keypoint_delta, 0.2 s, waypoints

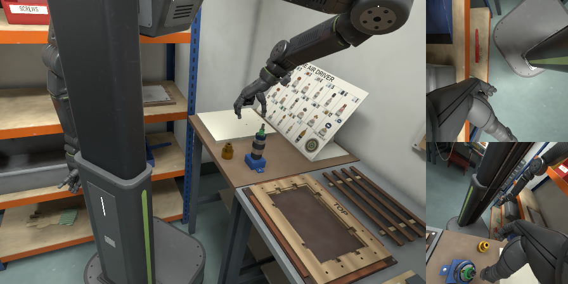R 159 384 761, 16 99 -4, -98 16 10, 62, tips 12 2 105, 20 77 106, 6 78 106, -8 34 55, -18 32 50. L -480 750 744, -36 58 -73, -12 -80 -58, 81, tips 13 10 103, 18 -89 104, 3 -90 105, -11 -90 102, -24 -88 86. Base. Camera 1375, 5 55 83, 100 -9 0

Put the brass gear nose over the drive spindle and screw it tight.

R435584516517487518536501499t500505500i500498500m500498500r500500499l500500499 L500500501t500500500i500500500m500500500l500500500 B500500500
